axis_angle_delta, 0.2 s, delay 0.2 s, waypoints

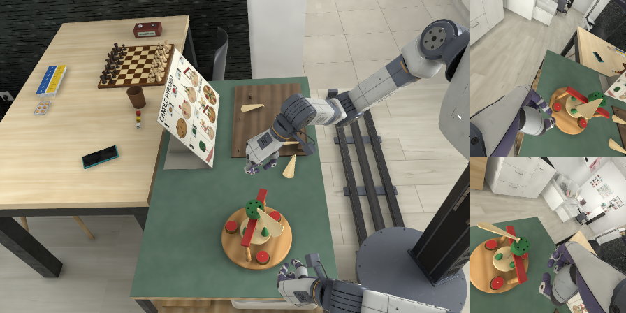R 585 -235 247, 2 -11 -99, 100 3 2, 3, tips 18 33 107, 18 61 107, 6 43 73, -10 41 64, -21 39 57. L 621 37 194, -28 -77 -57, -91 3 41, 0, tips 15 -37 124, 16 -57 126, 6 -44 74, -10 -40 66, -22 -39 59. Base. Camera 810 367 1084, -16 -62 -77, -94 34 -9

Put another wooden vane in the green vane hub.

right position: -5.1 -9.1 -2.3; rotation: -0.29 -0.46 -0.84 12.2; gripper: 0.4; thumb: 0.0 0.0 -0.1; index: 0.0 0.0 0.0; middle: 0.0 0.0 0.0; ring: 0.0 0.0 0.2; little: 0.0 0.0 0.2
left position: 0.0 0.0 0.0; gripper: 0.1; thumb: 0.0 0.0 0.0; index: 0.0 0.0 0.0; middle: 0.0 0.0 0.0; ring: 0.0 0.0 0.0; little: 0.0 0.0 0.0
base: 0.0 0.0 0.0
